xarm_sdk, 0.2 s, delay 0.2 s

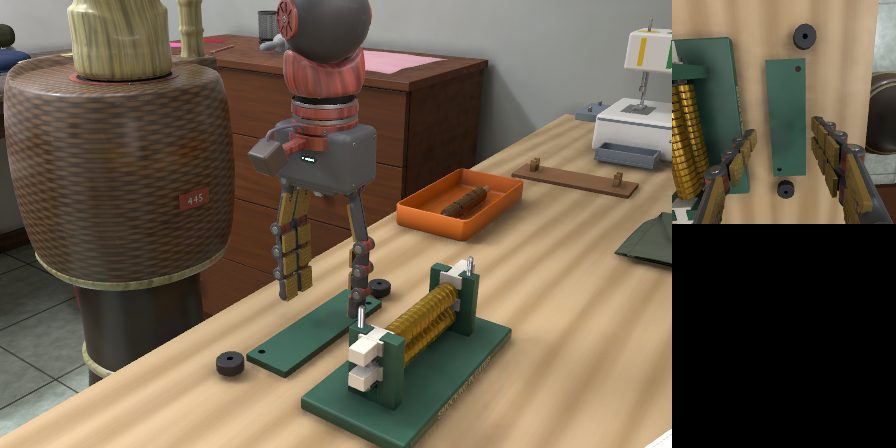R 640 -159 55, -1 1 -100, -100 -9 1, 68. Camera 1055 -620 383, -61 70 -38, 75 66 1
arm.set_servo_cartesian([640.5, -159.0, 54.8, 179.7, 0.9, -84.9])
arm.set_gripper_position(437)

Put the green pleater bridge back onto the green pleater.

arm.set_servo_cartesian([635.4, -164.8, 41.1, 179.7, 0.5, -84.9])
